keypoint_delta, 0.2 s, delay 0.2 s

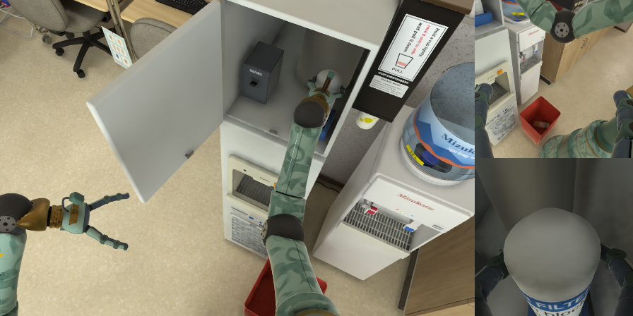R 237 652 588, 42 34 84, 89 0 -45, 55, tips 0 -34 96, 0 32 97. L -189 601 216, 91 40 10, 15 -11 -98, 83, tips 0 50 96, 0 -49 97. Camera 2021, 2 87 50, 100 -2 0

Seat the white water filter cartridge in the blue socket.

R500510500513499494487499507t500527494i500463487 L500500500500500500500500500
